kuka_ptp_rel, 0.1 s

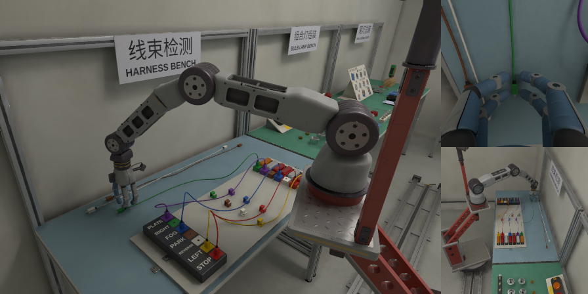R joints -6 74 60 2 45 -151, 893 85 841, 1 3 -100, -91 41 0, 17, tips 19 -17 147, 18 17 147, -18 17 147, -18 -17 147. Torso joints 566. Base. Camera 236 792 1527, 33 -84 -44, -93 -38 3

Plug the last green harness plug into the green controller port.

PTP_REL {A1 0.00, A2 0.62, A3 -0.46, A4 0.02, A5 -0.16, A6 -0.02}
GRIP(17.2)
